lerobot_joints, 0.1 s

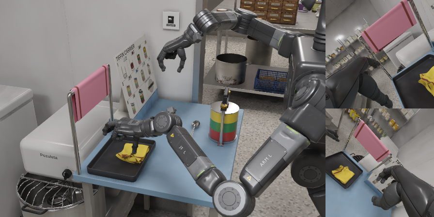R joints 101 43 -84 112 -117 83 -119, 497 -137 1165, 10 -8 -99, 99 14 9, 45, tips 15 17 124, 24 77 125, 6 77 125, -10 40 66, -21 39 59. L joints 33 29 -34 102 8 -56 39, 596 162 993, 47 -10 -88, -88 7 -48, 96, tips 15 12 123, 24 -105 124, 6 -106 125, -10 -40 66, -22 -39 60. Torso joints 369. Base. Camera 160 1109 1642, 26 -85 -45, -96 -29 0
{"right_j1.pos": 100.7, "right_j2.pos": 42.6, "right_j3.pos": -84.1, "right_j4.pos": 112.2, "right_j5.pos": -117.2, "right_j6.pos": 82.6, "right_j7.pos": -119.5, "right_grip.pos": 47, "right_thumb_x.pos": 14.6, "right_thumb_y.pos": 16.9, "right_thumb_z.pos": 123.9, "right_index_x.pos": 23.7, "right_index_y.pos": 76.8, "right_index_z.pos": 125.3, "right_middle_x.pos": 6.3, "right_middle_y.pos": 77.0, "right_middle_z.pos": 125.3, "right_ring_x.pos": -10.2, "right_ring_y.pos": 39.8, "right_ring_z.pos": 65.9, "right_little_x.pos": -21.2, "right_little_y.pos": 39.5, "right_little_z.pos": 59.0, "left_j1.pos": 33.2, "left_j2.pos": 28.6, "left_j3.pos": -34.1, "left_j4.pos": 102.3, "left_j5.pos": 8.4, "left_j6.pos": -55.8, "left_j7.pos": 38.9, "left_grip.pos": 100, "left_thumb_x.pos": 15.0, "left_thumb_y.pos": 12.3, "left_thumb_z.pos": 123.0, "left_index_x.pos": 24.2, "left_index_y.pos": -105.5, "left_index_z.pos": 124.4, "left_middle_x.pos": 6.4, "left_middle_y.pos": -106.5, "left_middle_z.pos": 125.1, "left_ring_x.pos": -10.2, "left_ring_y.pos": -40.4, "left_ring_z.pos": 66.4, "left_little_x.pos": -21.5, "left_little_y.pos": -39.2, "left_little_z.pos": 59.9, "t1.pos": 368.8, "forward.pos": 0.0, "left.pos": 0.0, "turn_left.pos": 0.0}

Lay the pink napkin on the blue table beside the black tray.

{"right_j1.pos": 100.5, "right_j2.pos": 42.5, "right_j3.pos": -84.2, "right_j4.pos": 111.5, "right_j5.pos": -117.2, "right_j6.pos": 82.3, "right_j7.pos": -119.8, "right_grip.pos": 47, "right_thumb_x.pos": 14.7, "right_thumb_y.pos": 16.6, "right_thumb_z.pos": 123.9, "right_index_x.pos": 23.7, "right_index_y.pos": 76.9, "right_index_z.pos": 125.3, "right_middle_x.pos": 6.3, "right_middle_y.pos": 77.0, "right_middle_z.pos": 125.3, "right_ring_x.pos": -10.3, "right_ring_y.pos": 39.7, "right_ring_z.pos": 65.7, "right_little_x.pos": -21.3, "right_little_y.pos": 39.6, "right_little_z.pos": 58.7, "left_j1.pos": 33.6, "left_j2.pos": 28.3, "left_j3.pos": -34.3, "left_j4.pos": 101.6, "left_j5.pos": 8.5, "left_j6.pos": -55.6, "left_j7.pos": 38.7, "left_grip.pos": 100, "left_thumb_x.pos": 14.8, "left_thumb_y.pos": 12.6, "left_thumb_z.pos": 123.0, "left_index_x.pos": 24.2, "left_index_y.pos": -105.4, "left_index_z.pos": 124.6, "left_middle_x.pos": 6.7, "left_middle_y.pos": -106.3, "left_middle_z.pos": 125.4, "left_ring_x.pos": -9.8, "left_ring_y.pos": -40.2, "left_ring_z.pos": 67.2, "left_little_x.pos": -20.9, "left_little_y.pos": -39.1, "left_little_z.pos": 60.2, "t1.pos": 368.8, "forward.pos": -0.3, "left.pos": 0.2, "turn_left.pos": 0.0}
